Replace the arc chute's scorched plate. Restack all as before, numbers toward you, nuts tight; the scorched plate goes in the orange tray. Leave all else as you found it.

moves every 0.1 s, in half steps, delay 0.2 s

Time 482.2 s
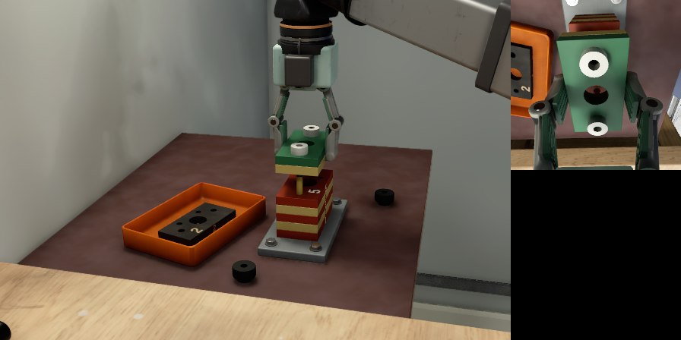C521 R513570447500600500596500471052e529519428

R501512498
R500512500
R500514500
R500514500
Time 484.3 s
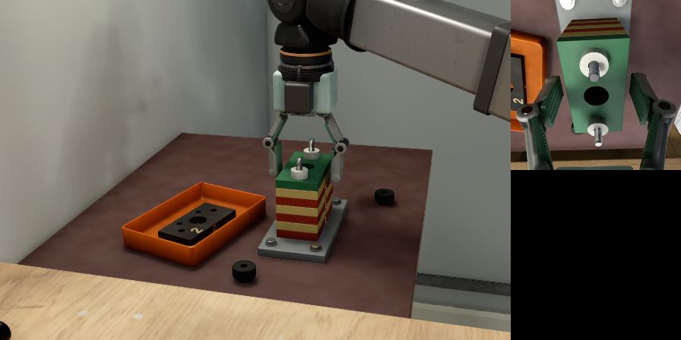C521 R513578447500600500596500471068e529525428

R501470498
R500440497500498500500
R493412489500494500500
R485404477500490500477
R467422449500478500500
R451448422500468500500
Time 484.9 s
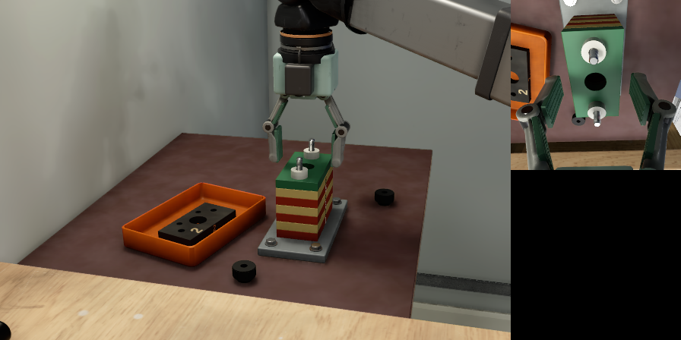C521 R513571447500600500596500471068e528519428

R437478400500458500500
R431502393500452500500
R436534399500450500500
R444564414500448500500
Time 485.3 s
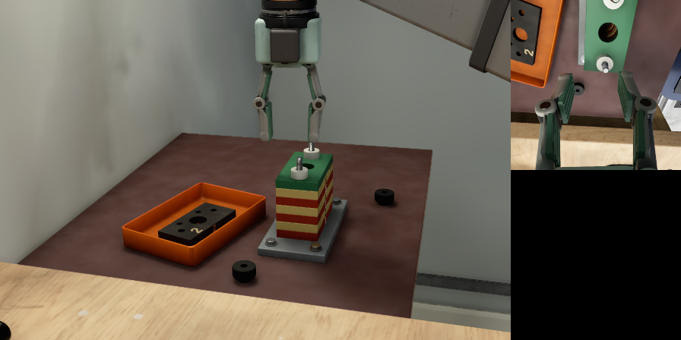C521 R506560437500600500599500487045e523510419

R456596432500448500500
R465614445500450500500
R473614457499456502500
R482598469499466502500
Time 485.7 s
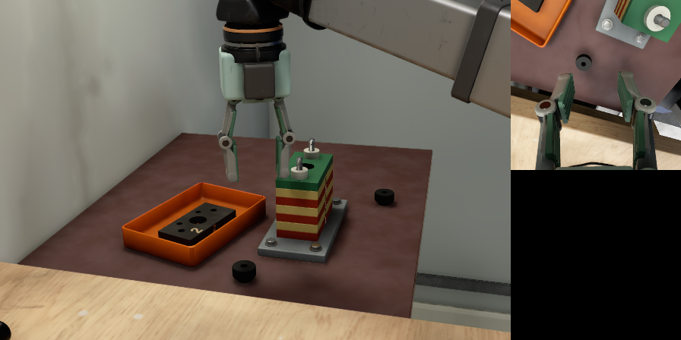C521 R496569422500600501599500515045e515517405

R489566483
R492534491500490500500
hold
hold
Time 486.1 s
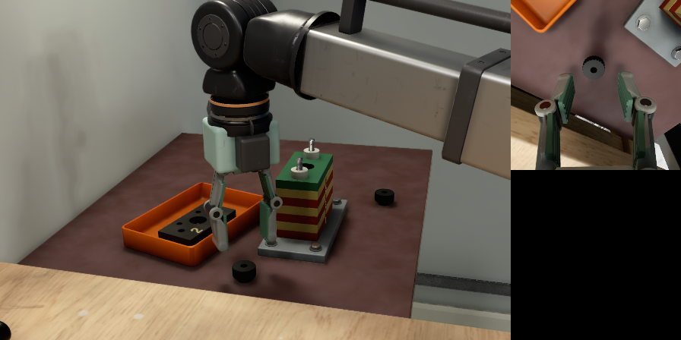C521 R493585416500600500593500536045e512532400

hold
R502516501
R502532501
R502540501
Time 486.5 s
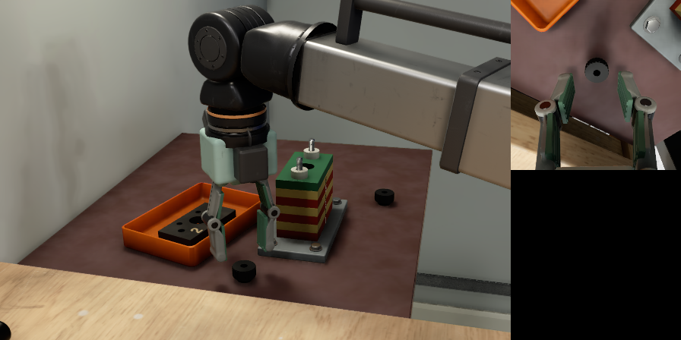C521 R492587415500600500593500537045e512533399

R501538498
R501526498
R500518500
hold
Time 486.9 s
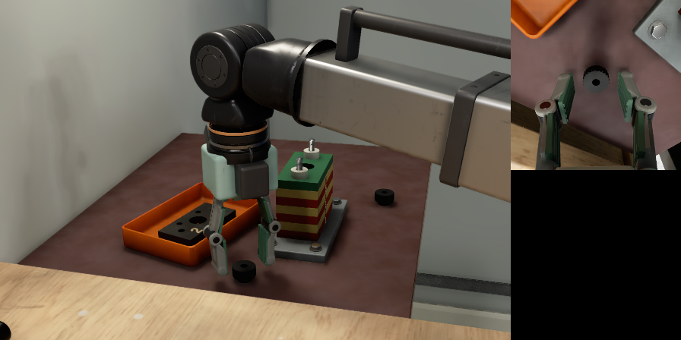C521 R493592415500600500593500537045e512538400

hold
hold
R500500500500500500474
hold
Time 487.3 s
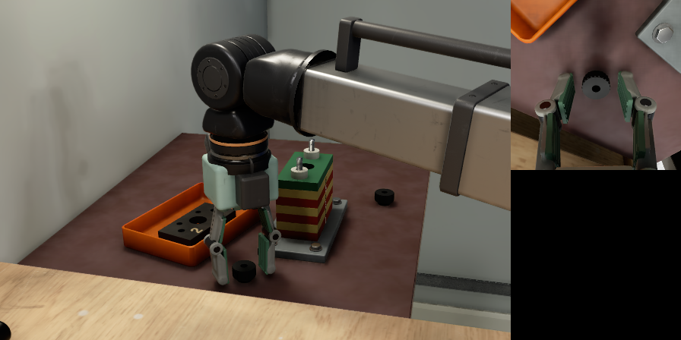C521 R493594415500600500593500537045e512540400

hold
hold
hold
hold
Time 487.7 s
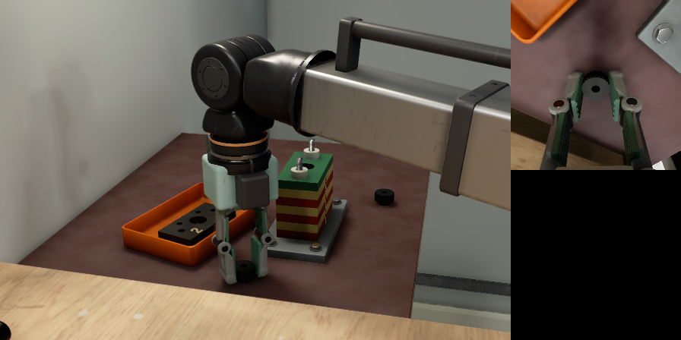C521 R493594415500600500593500537026e512540400

R500500500500500500492
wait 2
R503474503500498500500
R505444507
R513410516500494500500
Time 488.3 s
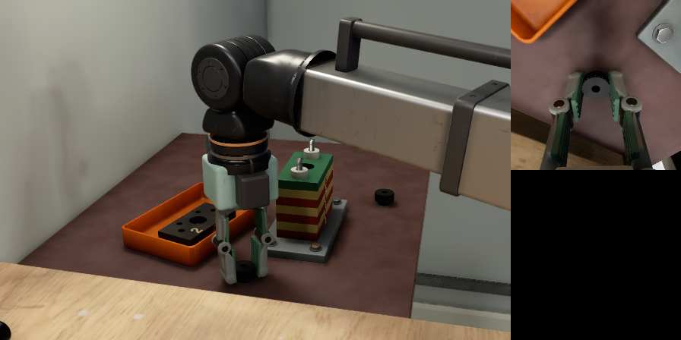C521 R493594415500600500593500537025e512540400

R519388527500492500500
R529378537500488500500
R535376542500486500500
R542386553500484500500
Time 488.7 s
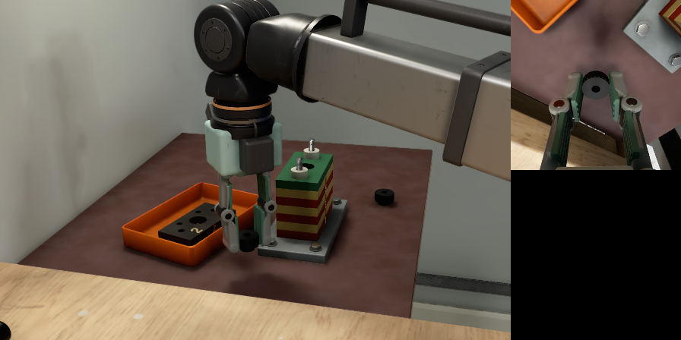C521 R494583418500600500592500540025e513530401

R548404561498484499500
R556438573498486499500
R561472577498486499500
R553506568500490500500
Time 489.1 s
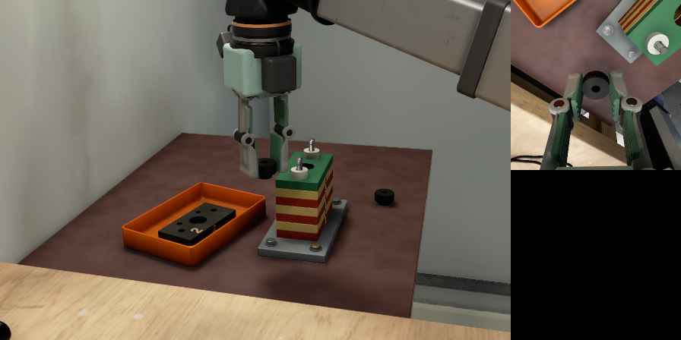C521 R500564426500600500588500547025e518513409

R538526548
R522528526501496498500
hold
hold
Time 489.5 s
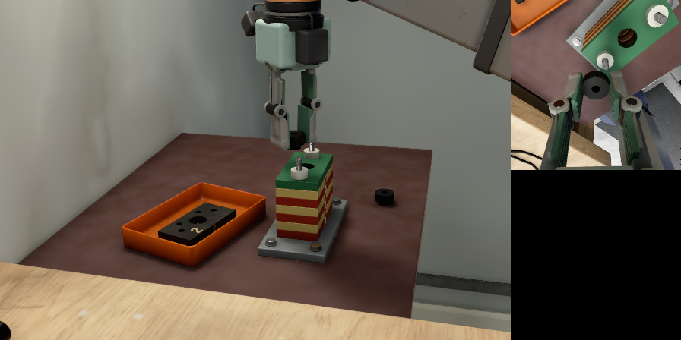C521 R509562437500600499585501552025e525511419

hold
hold
hold
R500502500
R499506502
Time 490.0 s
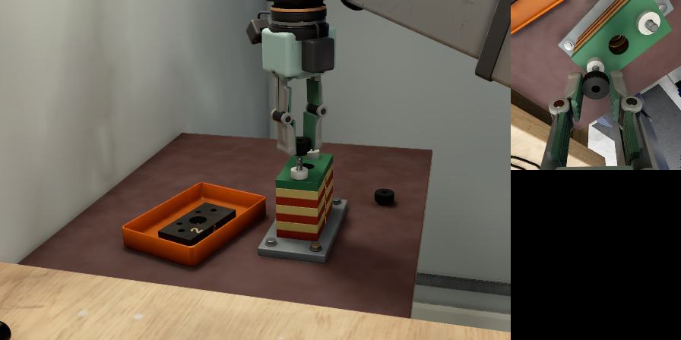C521 R510564438500600500585500553025e526513420

R499510502
R500512500
R500510500
hold
hold
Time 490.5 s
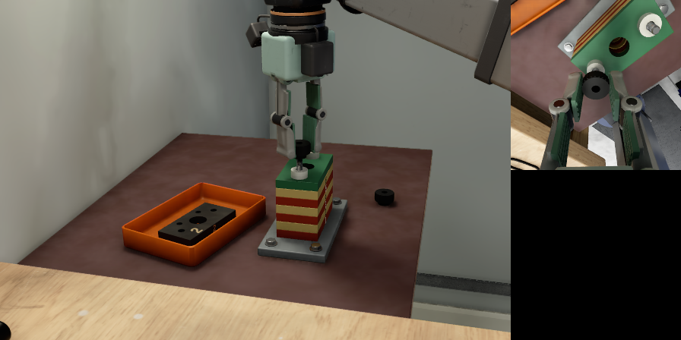C521 R510565438501600500585500553025e526514420

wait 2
R500506500
R500512500
R500514500
R500510500502506501500
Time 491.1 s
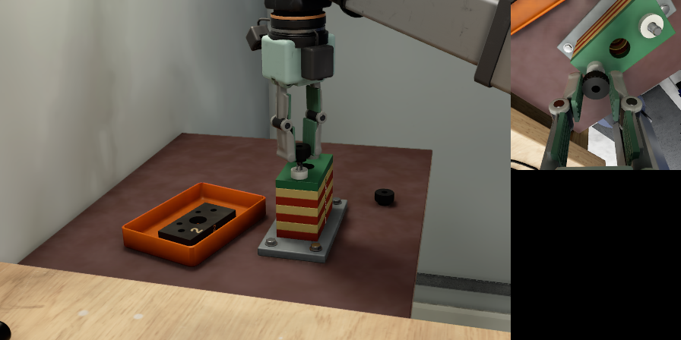C521 R510566438500600500585500553025e526515420

R500506500502538501500
R500502500500576500500
R500500500500612500500
R500500500500634500500
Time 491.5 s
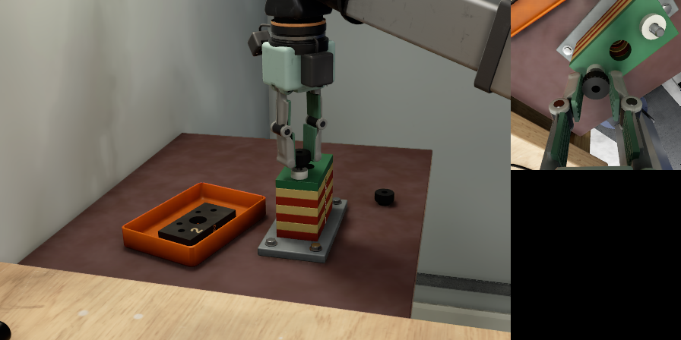C521 R510568438500600500587500549025e526517420

R500500500500644500500
R500500500500648500500
R498500499500648500500
R498500499500648500500
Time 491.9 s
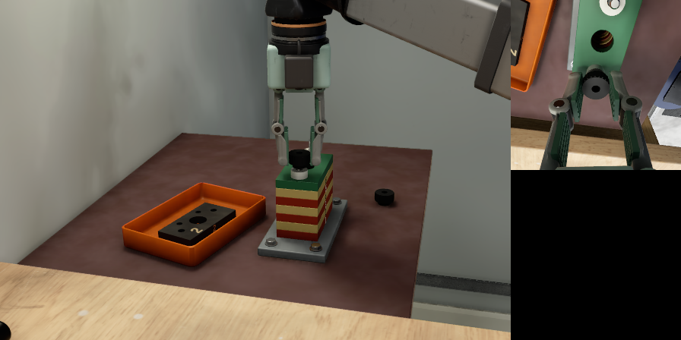C521 R510568438500600500599500484025e526517420

R498500499500650500500
R498500499500650500500
R500500500500650500500
R500500500502650501500
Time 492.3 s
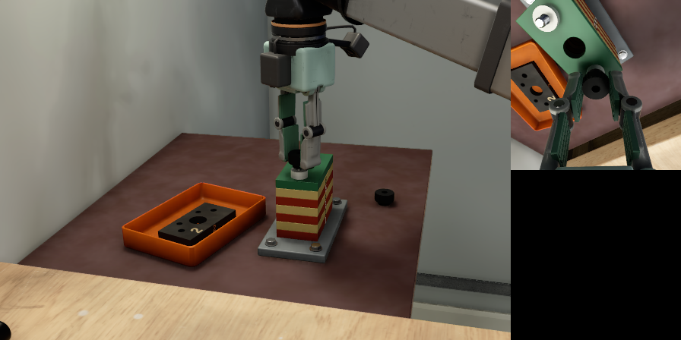C521 R510568438500600500554500416025e526517420

R500500500500650500500
R498500499500650500500
R498500499500648500500
R498500499500648500500
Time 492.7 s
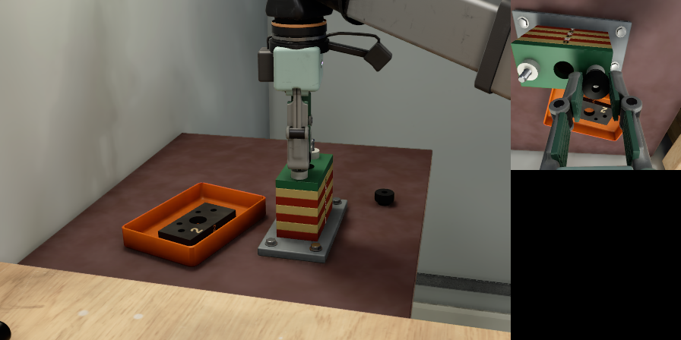C521 R510568438500600500474500403025e527517420

R500500500500650500500
R500500500501650498500
R500500500501650498500
R500500500500650500500
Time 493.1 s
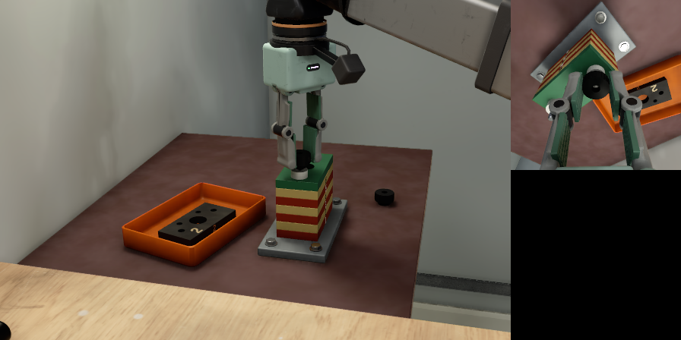C521 R510568438500600500411500454025e527517420

R500500500500650500500
R500500500500650500500
R500500500500650500500
R500500500500648500500
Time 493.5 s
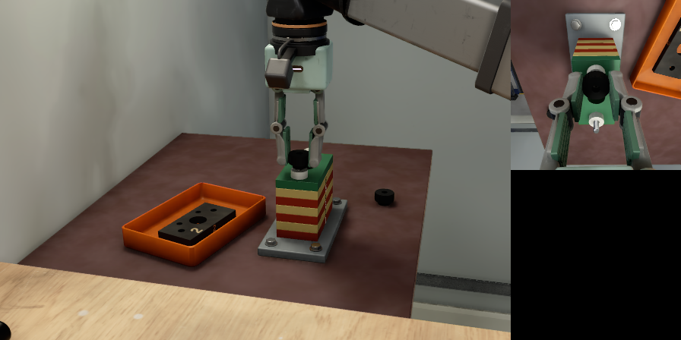C521 R510568438500600500407500536025e527517420

R500500500500640500500
R500500500500628500510
R500500500500590500507
hold
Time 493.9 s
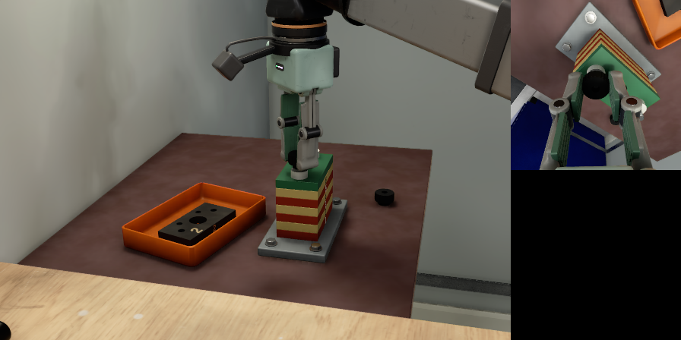C521 R510568438500600500463500593025e527517420

hold
R500500500500500500500
R500500500500464500500
R500500500500424500500
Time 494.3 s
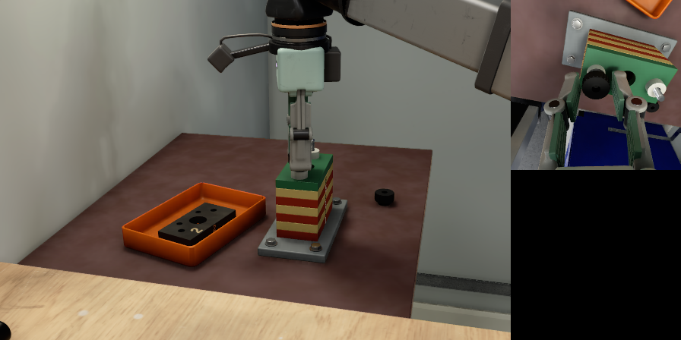C521 R510568438500600500501500600033e527517420

R500500500500388500500
R500498500500366500500
R500498500500356500500
R500500500500352500500
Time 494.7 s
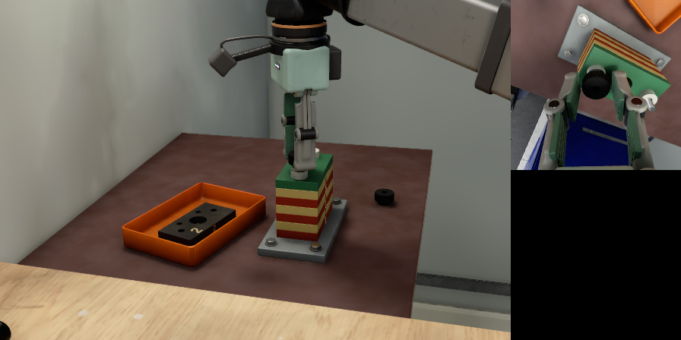C521 R510568438500600500469500595032e527517420

R500500500500352500500
R500500500500352500500
R500500500500350500500
R500500500501350498500
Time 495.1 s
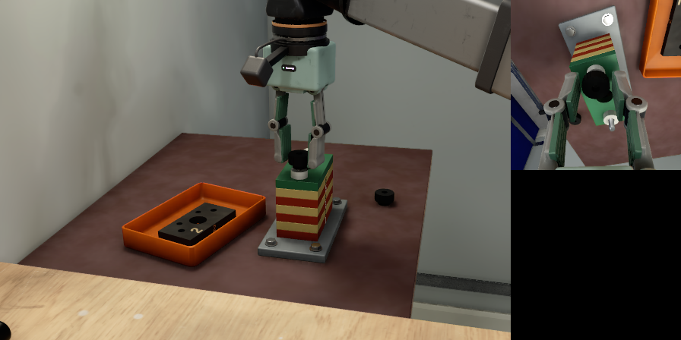C521 R510568438500600500410500543032e527517420

R500500500501350498500
R500500500500350500500
R500500500500350500500
R500500500500352500500
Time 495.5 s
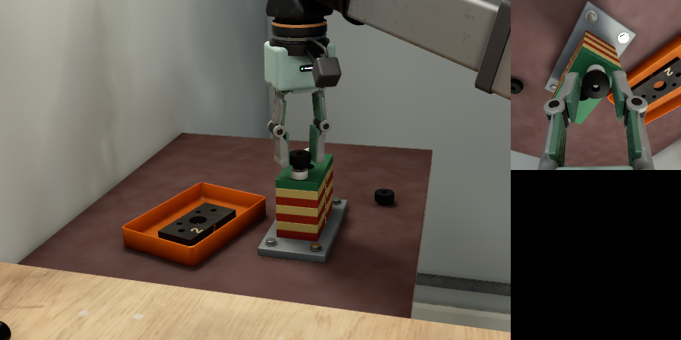C521 R510568438500600500408500462032e527517420

R500500500500352500500
R500500500500350500500
R500500500500350500500
R500500500500350500500
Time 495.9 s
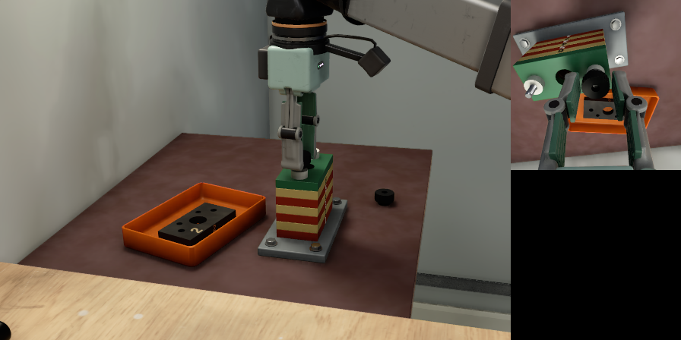C521 R510568438500600500466500406032e527517420

R500500500500350500500
R500500500500350500500
R500500500500352500500
R500500500500352500500
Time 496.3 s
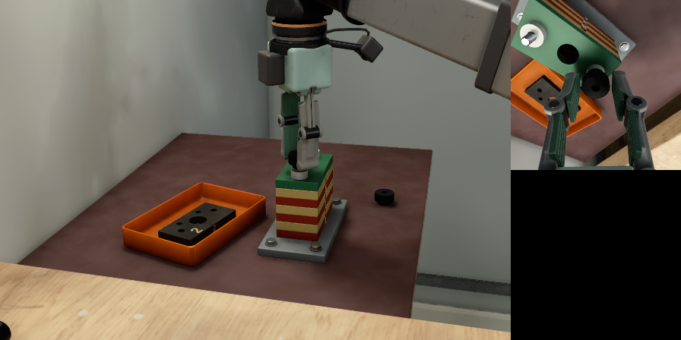C521 R510568438500600500548500412032e527517420

R500500500500352500500
R500500500500352500500
R500500500500358500500
R500500500502372501500
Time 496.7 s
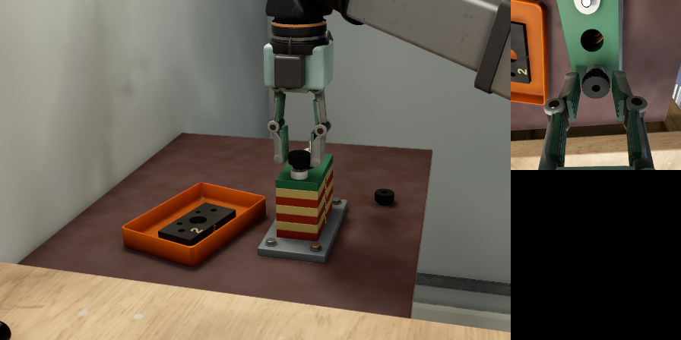C521 R510568438500600500594500466032e527517420

R500500500502410501500
hold
R500500500500480500500
R500500500500494500486
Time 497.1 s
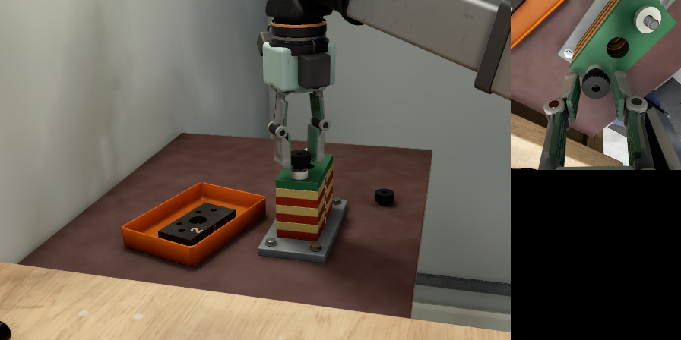C521 R510568438500600500591500541032e527517420

hold
hold
hold
hold
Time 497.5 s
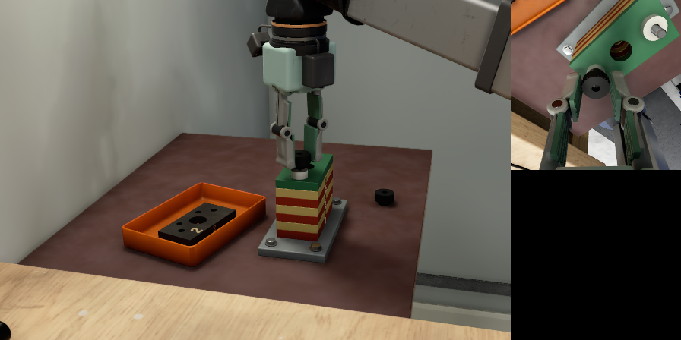C521 R510568438500600500584500554024e527517420

R500500500500500500494
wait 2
R500500500500538500500
R500500500500578500500
R500500500500616500500
R500500500500634500500
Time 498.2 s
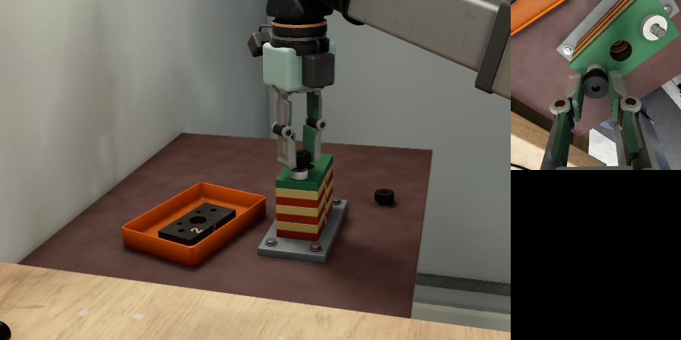C521 R510568438500600500586500550024e527517420

R500500500500644500500
R500500500500648500500
R500500500500650500500
R500500500500650500500
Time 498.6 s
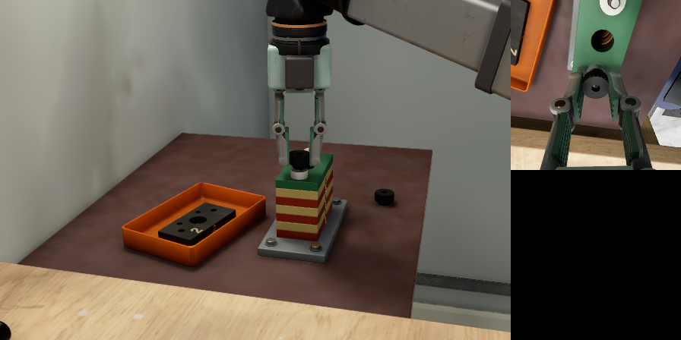C521 R510568438500600500599500484024e527517420

R500500500500650500500
R500500500500650500500
R500500500500648500500
R500500500500648500500
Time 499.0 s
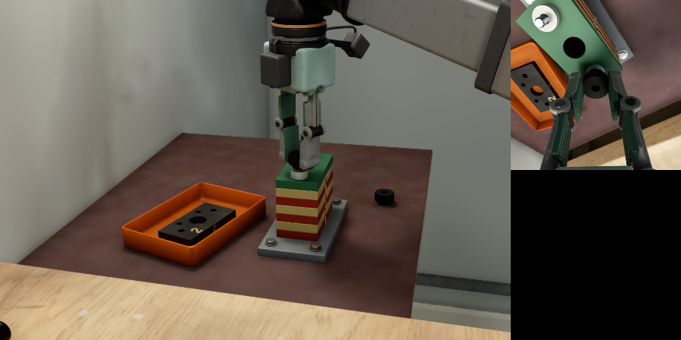C521 R510568438500600500563500422024e527517420

R500500500500650500500
R500500500500650500500
R500500500500650500500
R500500500500650500500
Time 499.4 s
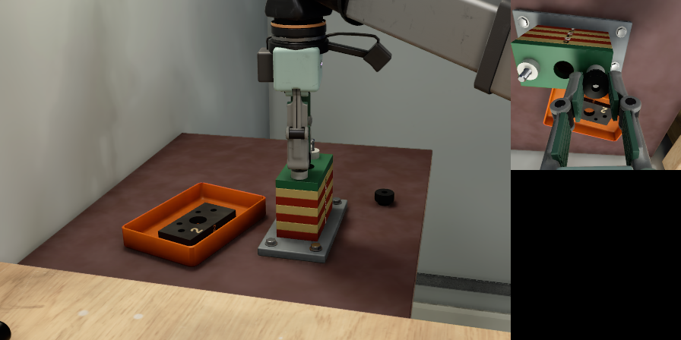C521 R510568438500600500485500401024e526517420

R500500500502650501500
R500500500502650501500
R500500500500650500500
R500500500500650500500
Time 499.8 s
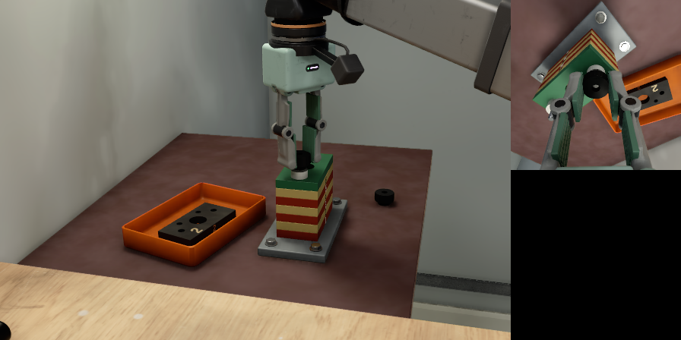C521 R510568438500600500411500455024e526517420

R500500500500648500500
R500500500500648500500
R500500500500650500500
R500500500500648500500
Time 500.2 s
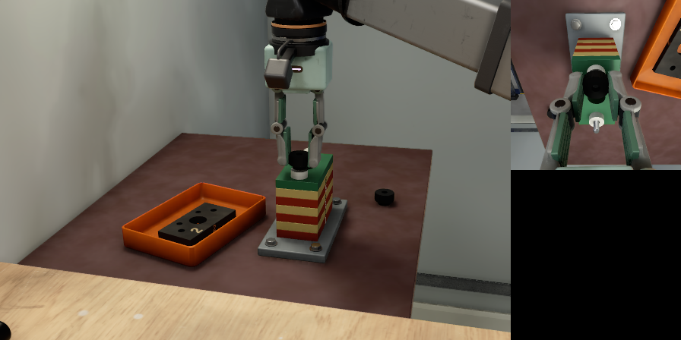C521 R510568438500600500407500536024e527517420

R500500500500642500500
R500500500500628500510
R500500500500590500509
hold
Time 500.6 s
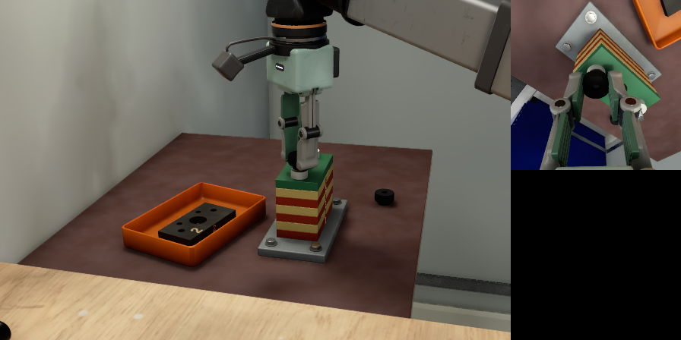C521 R510568438500600500463500593024e527517420

hold
R500500500500500500500
R500500500500464500500
R500500500500424500500
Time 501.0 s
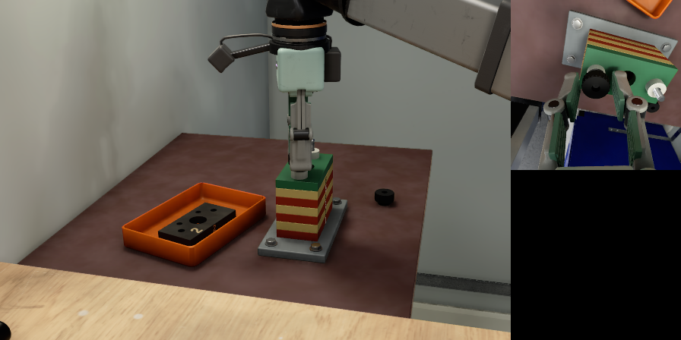C521 R510568438500600500501500600033e527517420

R500500500500388500500
R500500500500366500500
R500500500500356500500
R500500500500352500500
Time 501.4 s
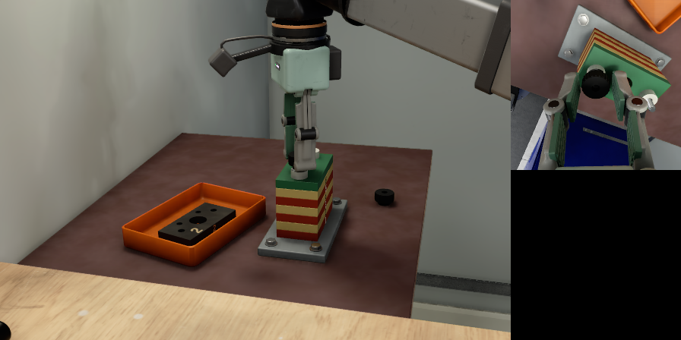C521 R510568438500600500469500595033e527517420

R500500500500352500500
R500500500500352500500
R500500500500350500500
R498500499500350500500
